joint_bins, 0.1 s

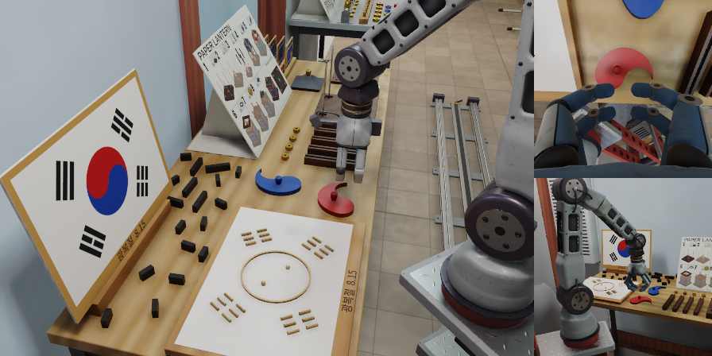R joints 72 1 136 -1 44 58, 418 -314 75, -1 0 -100, -64 -76 0, 20, tips 18 -18 131, 18 18 131, -18 18 131, -18 -18 131. Torso joints 248. Base. Camera 1004 362 666, -41 -72 -57, -87 49 0

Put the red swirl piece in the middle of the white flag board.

127 131 130 128 123 129 40 128 128 128 128 128 128 128 128 128 128 128 128 128 128 128 128
